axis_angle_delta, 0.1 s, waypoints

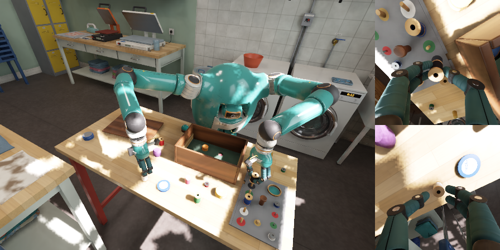R 442 -470 66, 2 2 -100, 87 49 2, 31, tips 0 -24 146, 12 23 147, -12 23 147. L 522 -14 69, 2 1 -100, -91 -42 -3, 19, tips 0 18 145, 12 -17 146, -12 -19 146. Base. Camera 986 -364 679, -81 11 -58, 11 99 3

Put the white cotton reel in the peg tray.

right position: 0.1 -0.1 -0.8; rotation: 0.28 0.09 -0.95 0.1; gripper: 3.0; thumb: 0.0 0.1 0.0; index: 0.0 0.0 0.0; middle: 0.0 0.0 0.0
left position: 0.1 0.0 -0.7; gripper: 0.5; thumb: 0.0 -0.9 -0.3; index: 0.0 0.7 -0.2; middle: 0.0 0.6 -0.2
base: 0.0 0.0 0.0
